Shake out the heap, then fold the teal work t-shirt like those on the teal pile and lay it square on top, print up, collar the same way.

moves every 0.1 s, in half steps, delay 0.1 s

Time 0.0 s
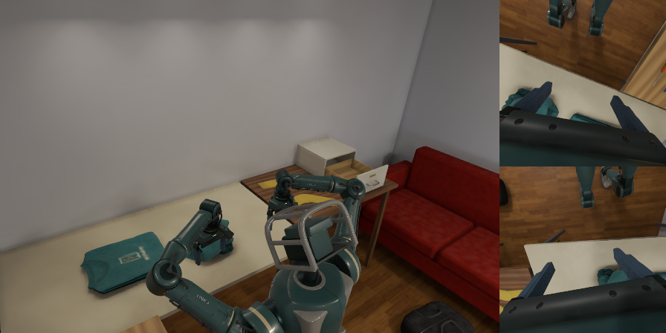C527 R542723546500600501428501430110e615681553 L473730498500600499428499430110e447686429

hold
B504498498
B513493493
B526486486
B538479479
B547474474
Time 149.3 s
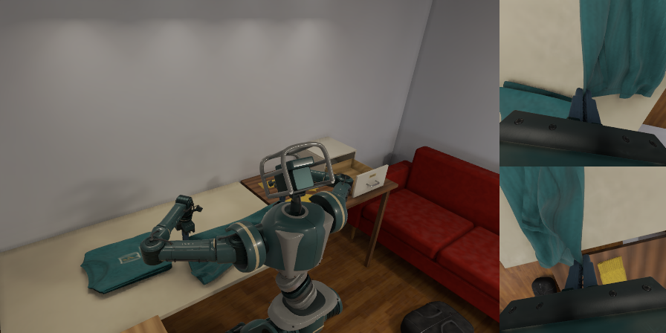C527 R557761648497600505443494582004e631712621 L437761560497600505556506417004e423711484

R508408467505500505500 L503406472505500505500
R510408466507500504500 L503406472505500505500e503464474
R508408469507500504500 L502408475508498506500
R509408473508500506500e511468493 L504410476510500508500
R510408475510500508500 L506410478510500508500
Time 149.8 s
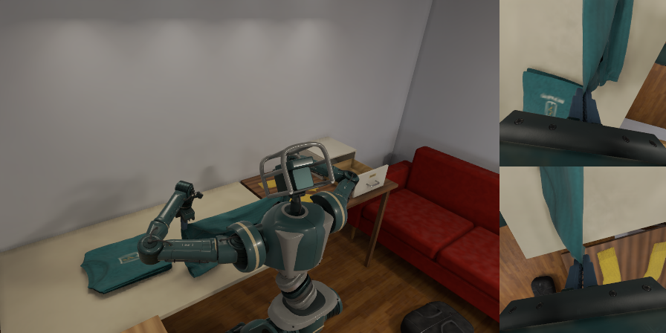C527 R560736640492599511444486582004e634705620 L438736554491599512556515419004e424702477

R510410477512500507500 L507410480510500508500
R510410477512498507500 L507410480512500507500
R510410477513498509500 L509410479513500509500
R510410477513500509500e506458490 L509410479513500509500
R510410477510500508500e507448486 L509410479511500510500e506460492
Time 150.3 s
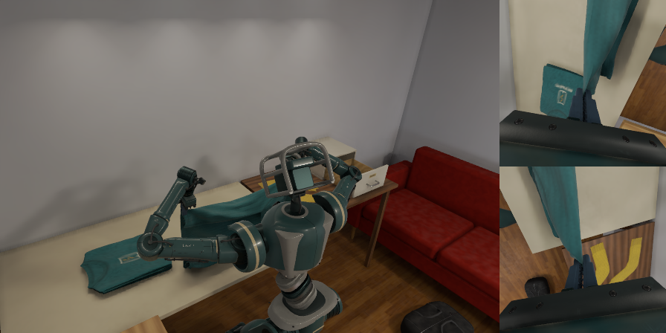C527 R562712634484596523445472579004e635697618 L440712548484596523554528421004e425696475

R510410477510500508500e505448486 L507410480510500508500e512450484
R510410477513500509500e506448482 L509408479512500507500e514448484
R510410477513500509500e506444478 L509410479513500509500e518450483
R510408477513500509500e507442473 L509410479513500509500e521448480
R510408477513500509500e506442469 L509408479513500509500e523446479
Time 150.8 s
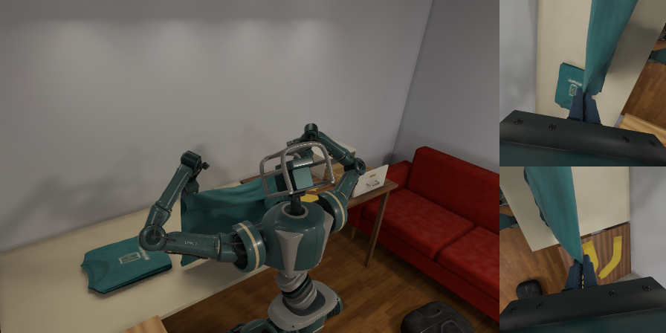C527 R565688628478592533448460576004e637682613 L442688543477592533552540425004e430682471

R510408477513500509500e503446472 L509408479513500509500e524450483
R510416477512500507500e496456478 L507414480513500509500e521458492
R507448486507500504500 L503446487e512476497
R501480496
L501500502
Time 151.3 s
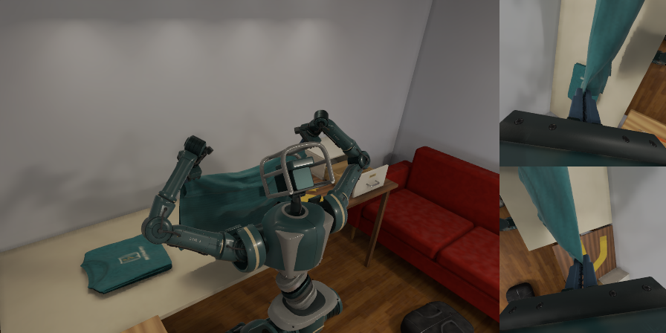C527 R567669623472587541451451572004e636673608 L444669538472587541549550429004e434674468

hold
hold
hold
hold
hold
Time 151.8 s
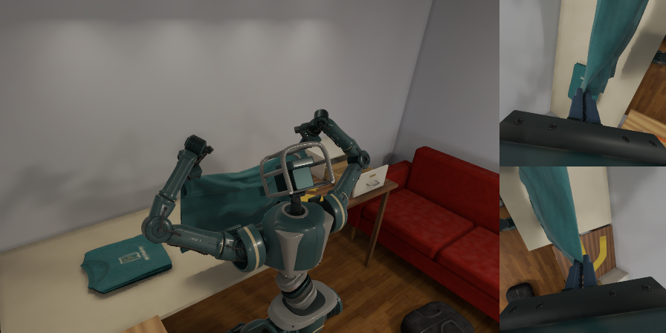C527 R567669623472587540451451572004e636673608 L444669538472587541549550429004e434674468

hold
hold
hold
hold
hold
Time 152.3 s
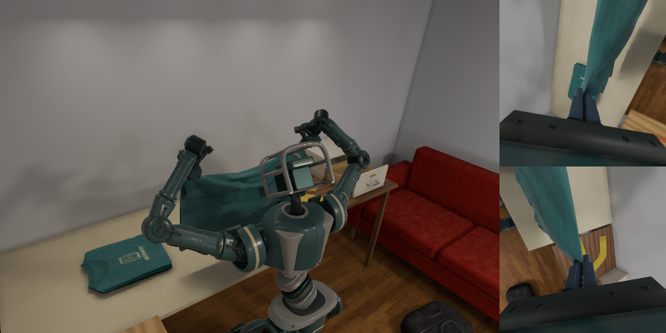C527 R567669623472587540451451572004e636673608 L444669538472587541549550429004e434674468

hold
hold
hold
hold
hold
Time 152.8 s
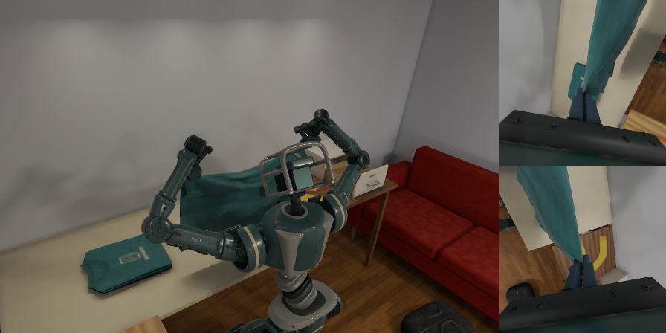C527 R567669623472587540451451572004e636673608 L444669538472587541549550429004e434674468

hold
hold
hold
hold
hold
hold
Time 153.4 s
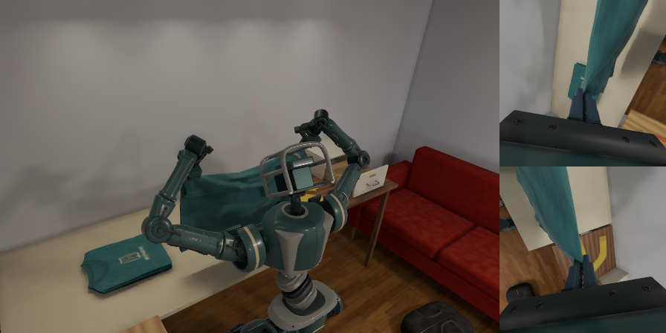C527 R567669623472587540451451572004e636673608 L444669538472587541549550429004e434674468

hold
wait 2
B497500500
B487500500
R501498498502500501500 B472500500
R505498495 B457500500
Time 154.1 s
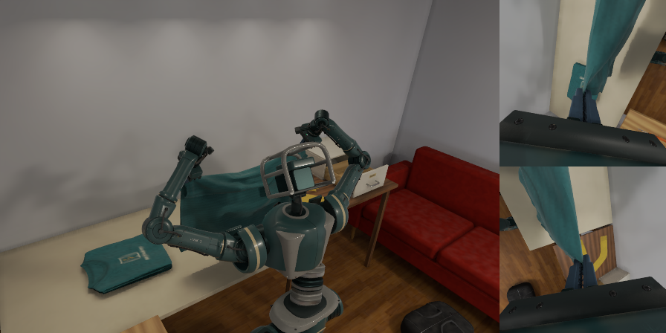C527 R569669619472587540450451572004e639673604 L446670535472587541550549428004e437674464

B447500500
R503498497 B444500500
B447500500
B456500500
B470500499
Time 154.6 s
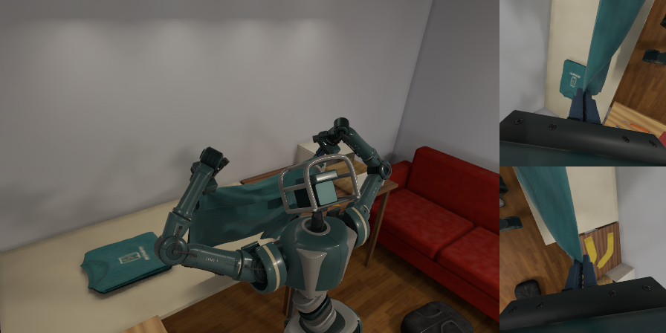C527 R586669596472587541451450571004e655673582 L462669511472587541549550429004e452674442

B487500499
L495502505
hold
hold
R501498498500500500500
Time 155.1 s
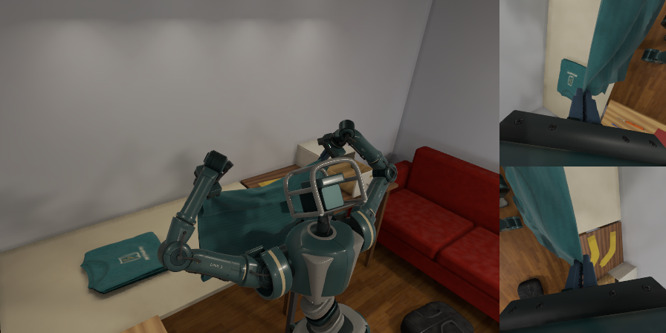C527 R587669593472587541451450572004e657673579 L464669509472587541549550428004e454674439

hold
hold
hold
hold
hold
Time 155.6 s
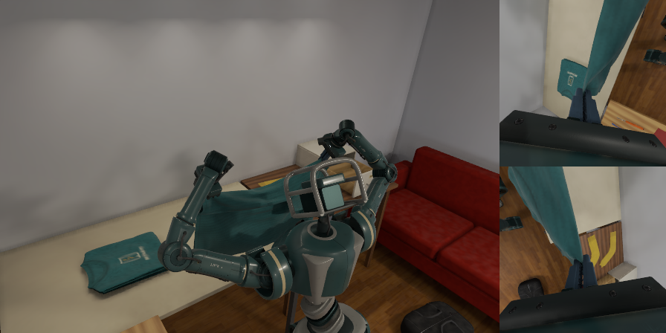C527 R587669593472587541451451572004e657673579 L464669509472587541549550429004e454674439

R500500500
R505508497498500499500 L503508495498500499500
R516524490495500497500 L508524485495500497500
R523538484492500494500e523520494 L513538478492500494500e499514480
R526544481490500494500e528520490 L516544473490500492500e502516475
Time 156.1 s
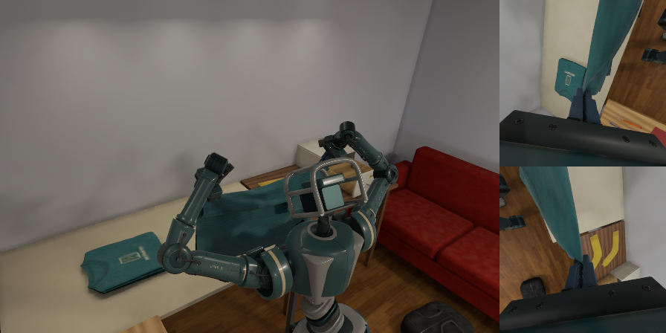C527 R590674591474589538450454573004e659675578 L465674507474589538550546427004e453676437

R526542483490500494500e528520488 L516544473490500492500e500516477
R526542483490500492500e526522489 L516544473490500494500e501518479
R523534486490500494500e518516491 L511534480490502494500e500514484
R512518493495500497500 L505518488
hold
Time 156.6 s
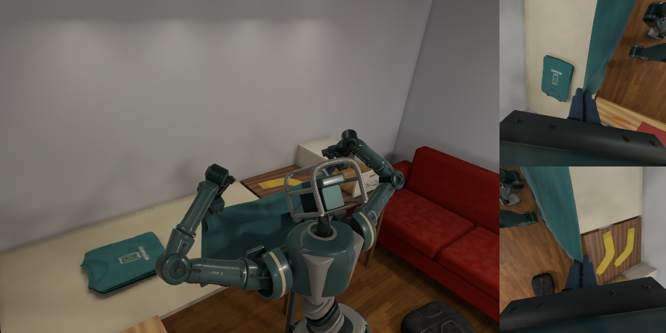C527 R596683587478593531448462577004e665680576 L469683501479593531552537423004e453680432

R500500500
hold
hold
hold
L500498500
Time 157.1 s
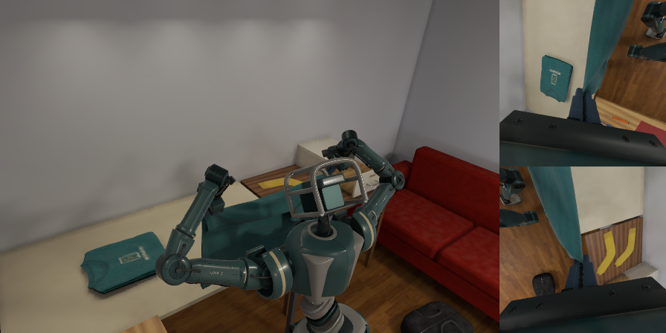C527 R596683587479593531448462577004e665680576 L469683501479593531552537423004e453680432

hold
L500498500
hold
hold
hold
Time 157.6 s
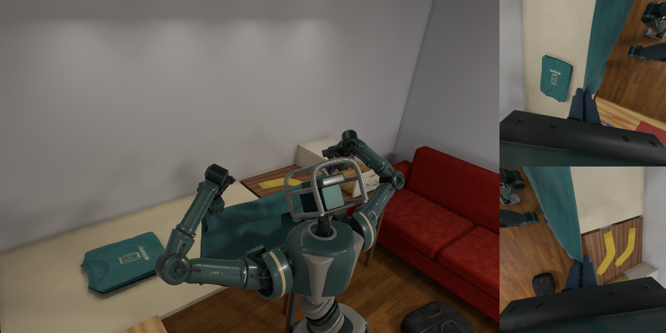C527 R596683587479593531448462576004e665680576 L469683501479593531552537423004e453679432

hold
hold
hold
hold
hold
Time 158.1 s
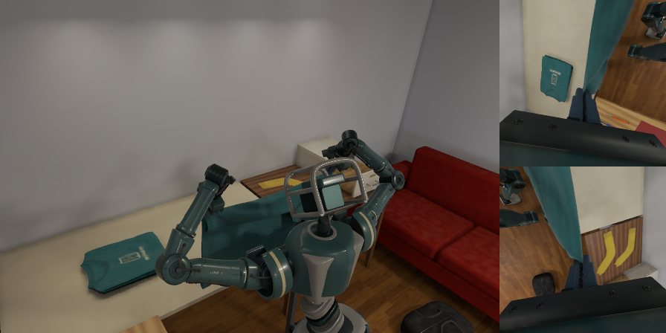C527 R596683587479593531448462576004e665680576 L469683501479593531552537423004e453679432

hold
hold
hold
hold
hold
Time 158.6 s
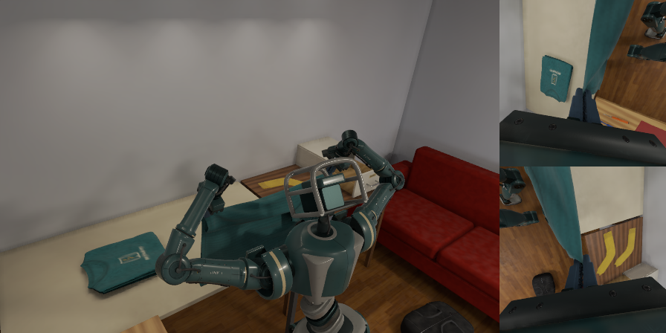C527 R596683587479593531448462576004e665680576 L469683501479593531552537423004e453679432

hold
hold
hold
hold
hold
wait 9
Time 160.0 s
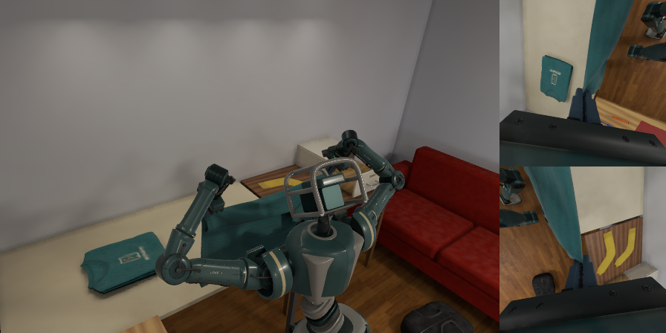C527 R596683587479593531448462576004e665680576 L469683501479593531552537423004e453679432

hold
hold
R506534498495500495500 L503534497495500497500
R511568495490500492500 L505568495490498494500
R512584497487500491500 L506584492487498491500
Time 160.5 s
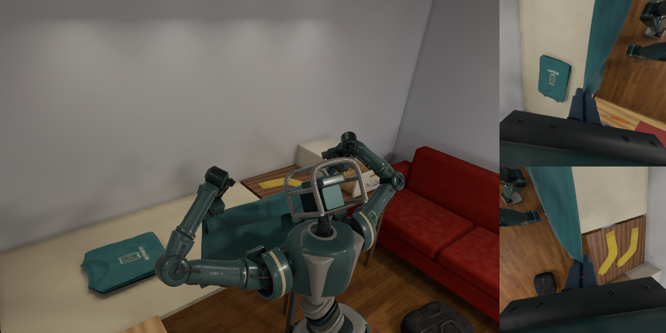C527 R597690587481594528447467578004e667684576 L469690500481594528553534422004e453683431

R514582496487500491500 L508582492487500491500
R513580494487500491500 L508582490485500492500
R513580494487500491500 L506580492487500491500
R508574498490500492500 L503574495490500492500
R502568499492502494500 L501568498492500494500
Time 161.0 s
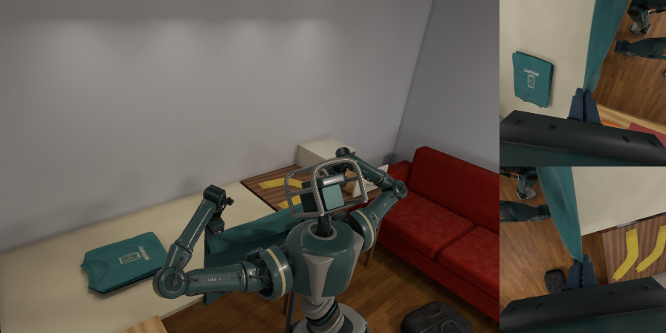C527 R600711586489598517445480581004e671694575 L471711498488598517555521419004e451692428

R500564500492502494500 L500564500493500496500
R500564500493500496500 L500564500493500496500
R500564500493500496500 L500564500493500496500
R500562500495500495500 L500564500493500496500
R500562500495500495500 L498564501493500496500
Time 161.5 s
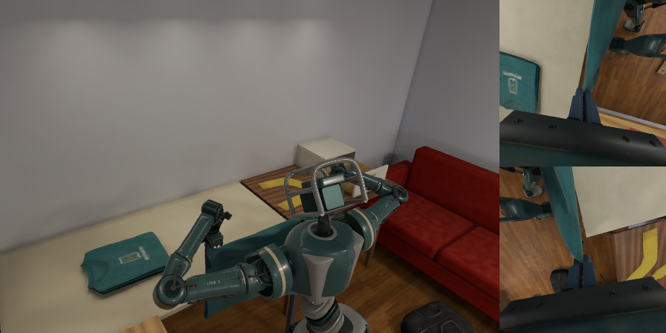C527 R600729586493599510444488582004e674700574 L471729498492599510556513418004e451698426

R501564502495500495500 L498564501495500495500
R494566510 L492564508
R489564520 L486564518
R484564525501500502500 L483566523e498502509
R484566525 L483566523501500502500e496498509
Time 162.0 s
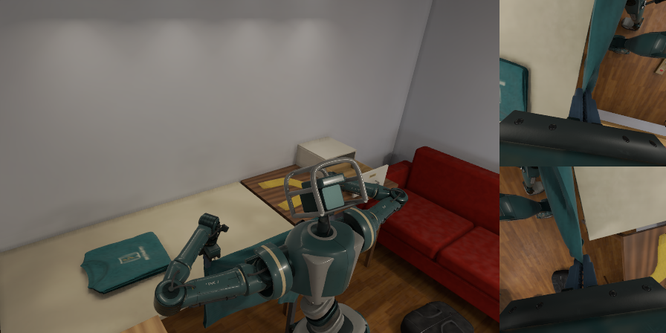C527 R598746589495600508444491582004e674703574 L469746501495600507556509418004e451701426

R485566523502500501500e493500506 L483564523
R484564525e492494508 L484562525502500501500
R478552533505500503500 L478554533505500503500
R472542543505500503500 L472544541505500503500
R469538548505500503500 L469536546505500503500
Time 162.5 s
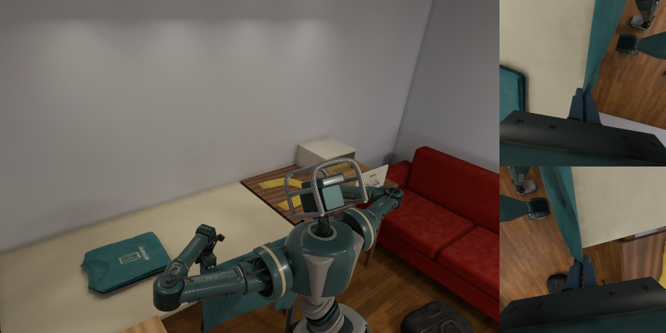C527 R592761597494599510444488582004e670702578 L464761509493599510556512418004e449701431

R467538548507502504500 L469538546505500505500
R469538546507502504500 L467538546507500504500
R469534548505500505500 L467536548507500504500
R465526553505500505500 L465526553
R460518558 L460516558503500503500
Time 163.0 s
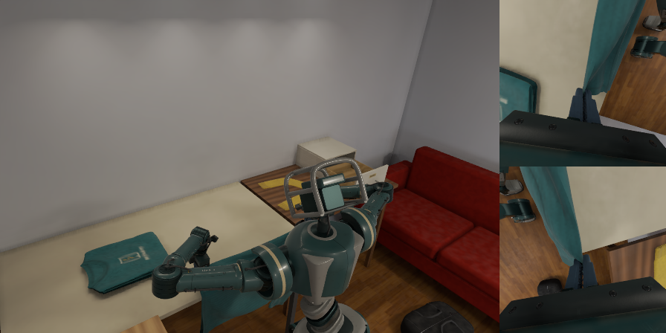C527 R584771609490598514445483581004e661701586 L455771522490598514555517419004e445700442

R457512563505500503500 L456512561505500503500
R457510563505500503500e451486528 L456512561505500503500
R456510561505500503500 L459512563505500503500e496492553
R457510563505500503500 L459510563505500503500
R459512563503500503500 L458512561503498503500
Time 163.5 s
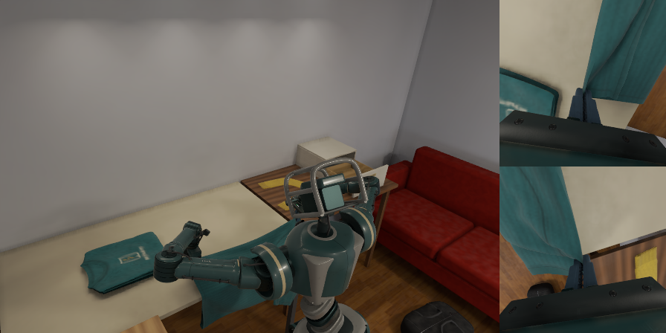C527 R573774626489598518445479581004e647698593 L444775538488598517555521419004e444699457

R458512561505500503500 L456512561503500503500
R456512561505500503500 L457512563505500503500
R456512561505500503500 L458512561505500503500
R459512563505500503500 L458512561505500503500
R462512558505500503500 L462512558503500503500
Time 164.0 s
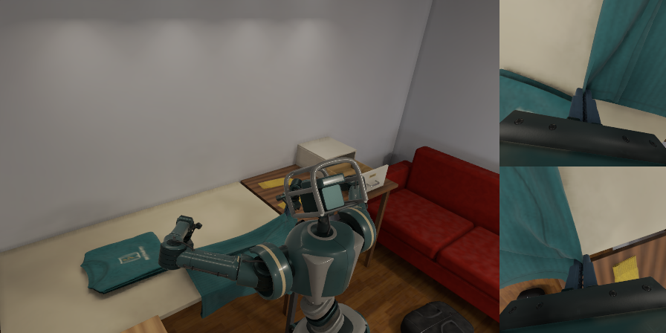C527 R562778642487597520445476580004e632701598 L433778554486597520555524420004e445702472

R475506538 L474506536503500503500
R491504513 L491502513
hold
hold
hold
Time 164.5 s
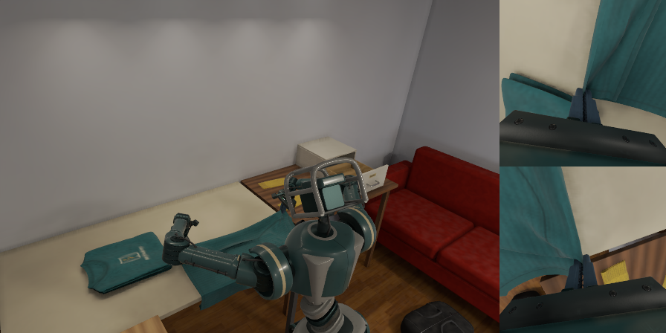C527 R558779647486597522445474580004e628702599 L430779559485597521554526420004e446703476

hold
hold
hold
hold
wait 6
B505500500
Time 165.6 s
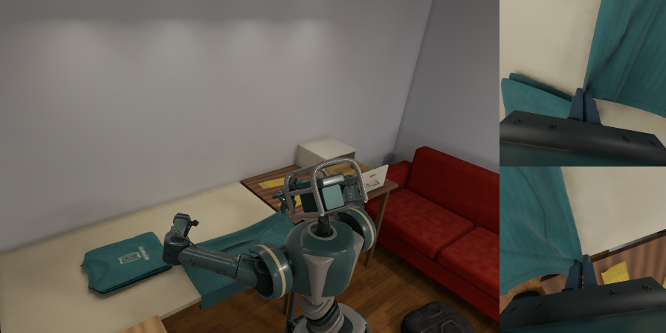C527 R558779647486597522445474580004e628702599 L430779559485597521554526420004e446703476

B517500500
B533500501
B547500501
B555500501
B557500500
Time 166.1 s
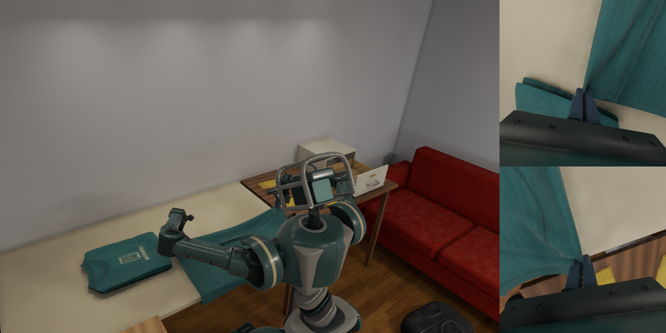C527 R548779662486597522445474580004e617702614 L419779574485597521555526420004e435703491

B552500501
B543501501
B528501501
B512500500
hold
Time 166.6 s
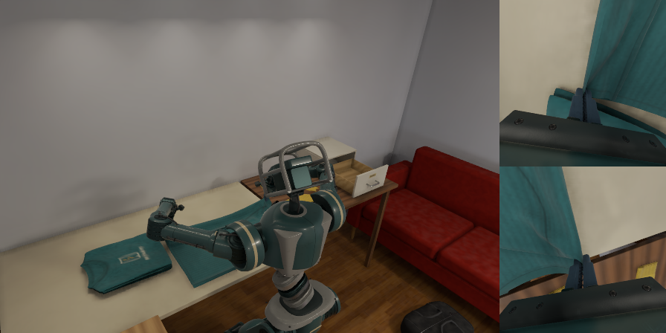C527 R536780678486597521445475580004e606702630 L407780589485597521555526420004e424703507

hold
hold
hold
hold
hold
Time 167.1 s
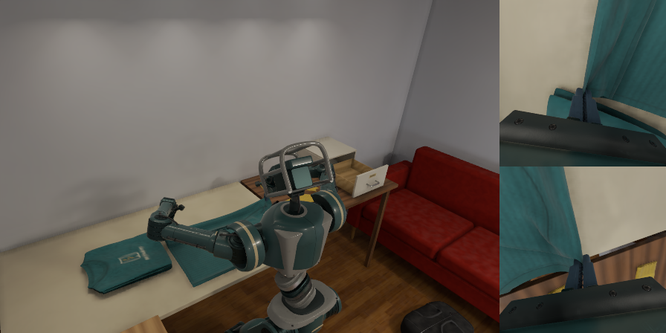C527 R537779677486597522445474580004e606702630 L408779589485597521555526420004e425703506

hold
hold
hold
hold
hold
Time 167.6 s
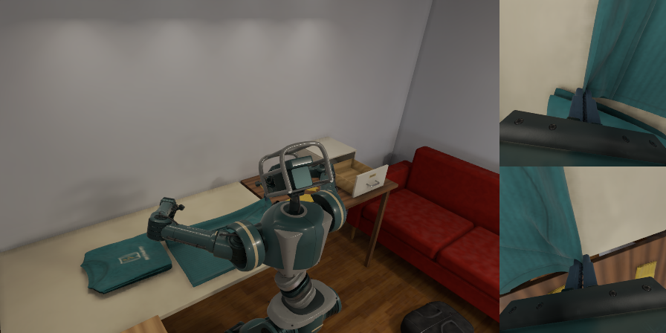C527 R536779677486597522445474580004e606702630 L408779589485597521555526420004e425703506

hold
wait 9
R495510512 L493510512
R490520523501500502500 L488520526
R485524529 L484524533502500501500
R485522529502502501500 L484522533
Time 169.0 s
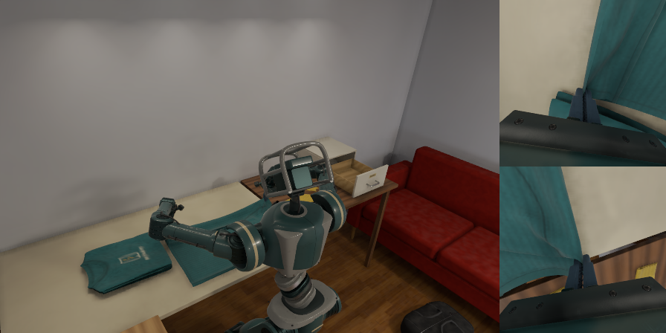C527 R535783681485597521445474580004e603705631 L406783593485596521555526420004e426705511

R487520528502502501500 L484522531502502501500
R487522528503500503500 L484522531502502501500
R482518534503500503500 L482518534
R477512537505500503500 L477512539505500503500
R474508540505500503500 L476510542505500503500
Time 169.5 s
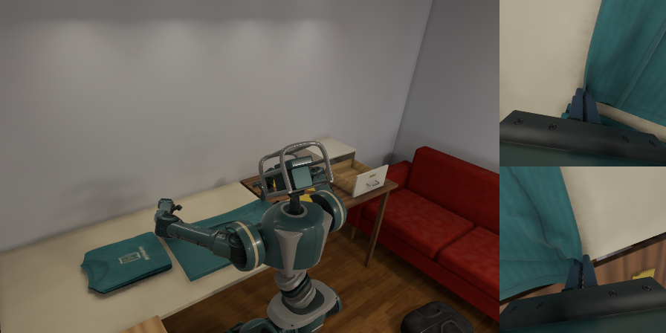C527 R530787689484596524446471579004e594710631 L401787602484596524554529421004e430711521

R475508540505500503500 L475508540505500503500
R478506535505500503500 L478506535
R481504530 L479504529503500503500
R483502527502500501500 L480502526503500503500
R482502526502500501500 L482502526
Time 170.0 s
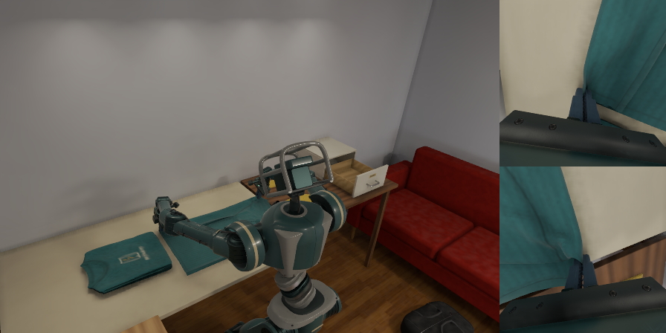C527 R525789698482595526447468579004e582715630 L396789611482595526553532421004e436716531

R490502517502500501500 L490502517
hold
R501498502
hold
hold
R500500500
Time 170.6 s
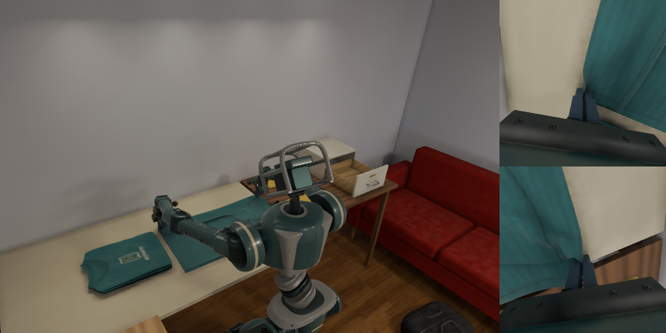C527 R523789700482595527447467578004e579717629 L394789613482595527553532421004e438717534

L499500498
L499502498
hold
hold
R499500502500500500518 L498502501502500499518
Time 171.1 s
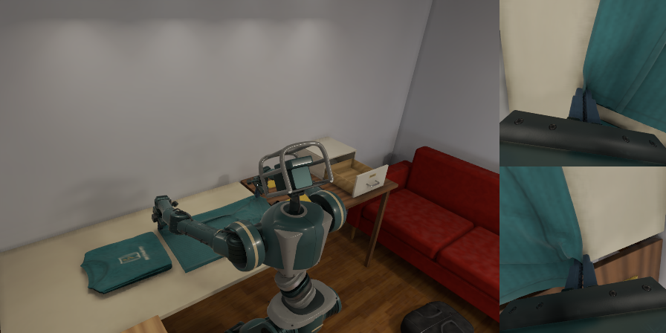C527 R523789700482595527447467578004e579717629 L394789613482595527553532422004e438717534

L497502503
R497500503 L495502503501498502500
R497500505 L498500507
R495498505 L498500507
R495498505 L498498507
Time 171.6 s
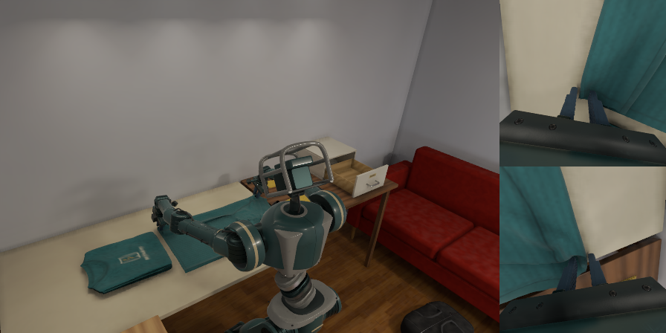C527 R523789701482595527447467578022e576717628 L393789614481594527553533422022e439718536

R497492503 L499492502
R499486502 L498486501
R500488500 L498488501
hold
R500500500
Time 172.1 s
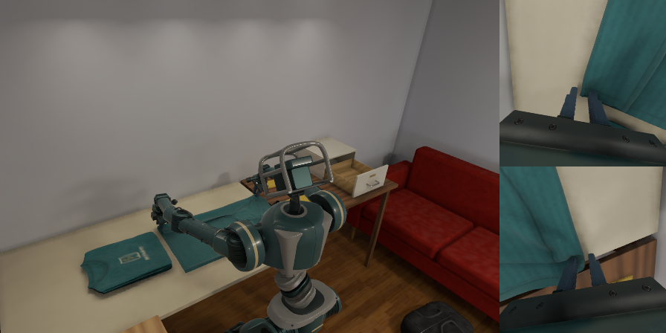C527 R522787702482595527447467578022e576717628 L393787614481594527553533422022e440717536

hold
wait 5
R502496499 L500496500
R502484499e500482500 L500484500e500482500
R500468500e498466501 L500468500e500466500
R499454498e500456500 L500454500e498456499
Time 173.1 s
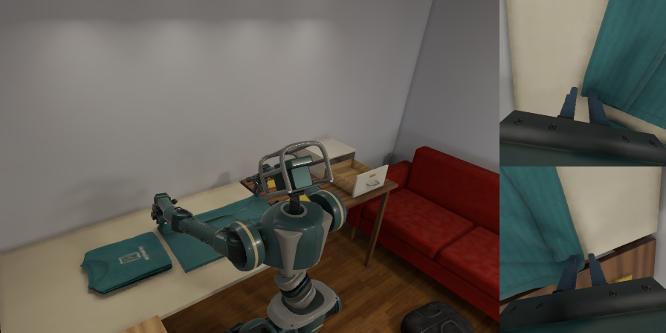C527 R522784702482595527447467578022e576713628 L393784615481594527553533422022e439713536

R499446498e505450503 L502446499e497452497
R500448500e502448501 L500446500e498448499
R502456499e498456501 L500456500e500454500
R500458500e500458500 L500458500e500458500
R500458500e500458500 L502458499e500458500
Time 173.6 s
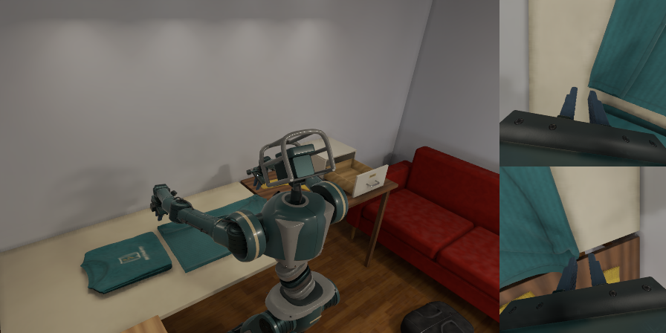C527 R522771702482595527447467578022e577700629 L393772614481594527553533422022e439701536

R500456500e500456500 L500454500e500454500
R502460499e498458499 L500460500e501458502
R500472500e493466498 L500472500e505466505
R500488500
L500498500
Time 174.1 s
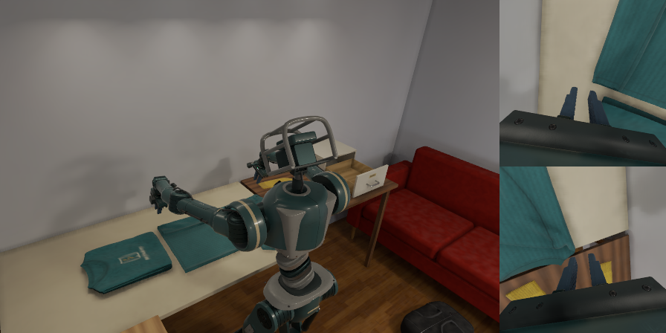C527 R522762702482595527447467578022e576691628 L393762614481594527553533422022e440691536

hold
hold
L500498500
R501498496499500498522 L501500498500500500522
R511502472497500497500 L512504484498500499500
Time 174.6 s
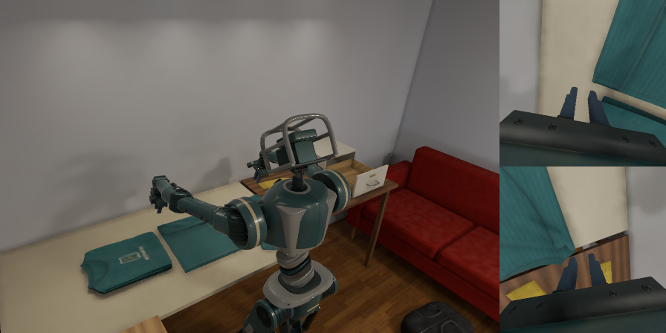C527 R522762702482595527447467578022e576691628 L393762614481594527553533422022e439692536

R521506447495500497500 L524506467497500497500
R530510428493500496500 L531506454497502497500
R533512416492500494500 L537510446495502495500
R536514410490500494500 L539512444493500496500
R538514409490500494500 L540512442493500496500
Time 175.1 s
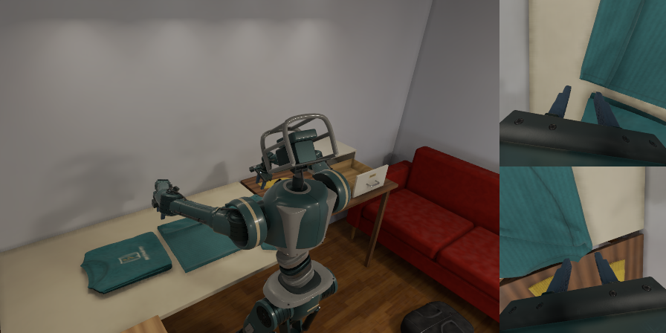C527 R529764685486596522446473580044e596684631 L401764604484596524554529421044e430687521

R536512410490500494500 L540512442495500495500
R536512410490500492500 L541512443495500495500
R536512410490500492500 L539514444495500495500
R536514410490500492500e539488492 L539512444493500496500
R536514410490500494500e535488493 L540512442493500496500e489488459
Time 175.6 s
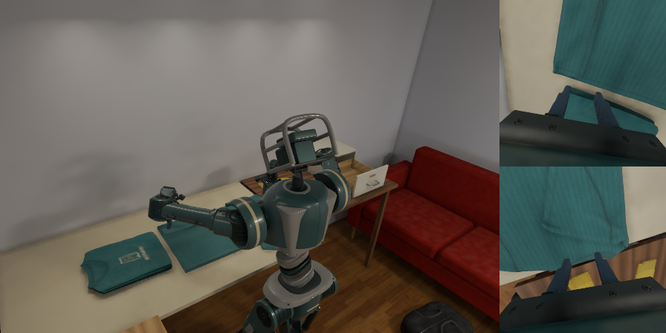C527 R539767661491598515445483582044e609681630 L411767589487597519555523420044e425684508

R536514410490500494500 L540512442495500495500e490490461
R536512410490500494500 L539512444495500495500e490494461
R538512409492500492500 L541512443493500496500e492498463
R538512409492500492500 L540512442493500496500e493498465
R536512410490500494500 L539512444495500495500e495498464
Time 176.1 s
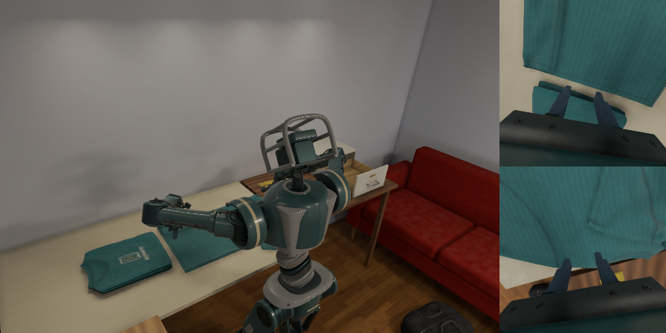C527 R548770637496600507444492583044e617679628 L422770573490599514555517418044e423682498

R536514410490500494500 L539512444495500495500e495500464
R536514412490500492500 L541512443495500495500e496502464
R536514410490500492500e523526492 L540512442493502496500e497502466
R536512410492500494500e523530492 L538512442493502496500e497500468
R536512412492500494500 L539512444495500495500
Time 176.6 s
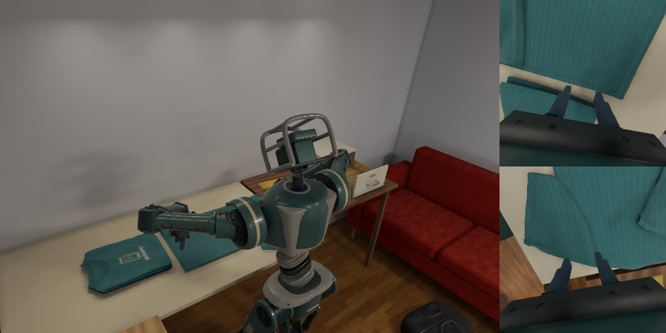C527 R558773613501600499444502583044e623684626 L432773558494599509555510417044e422682488

R536512410490500494500 L539512444495500495500
R536512410490500494500 L540514442493500496500
R538514409492500492500 L540514442493500496500
R530510428492500494500e501530496 L533510454
R514504461e505522495 L517506477
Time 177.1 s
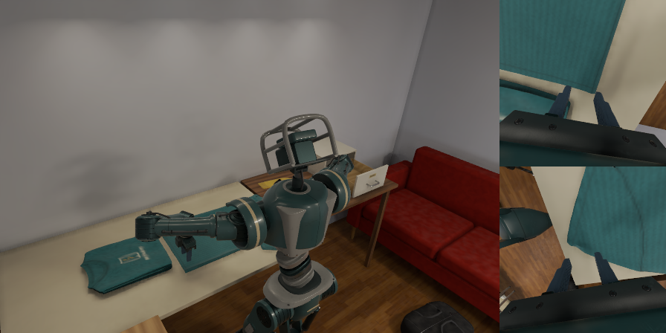C527 R567776589507599491445511582044e624690625 L443776543498600504556504417044e423684479

L505502495
hold
hold
R497514497505500503489 L499512496500500500488
R492528494510500506500 L498526492
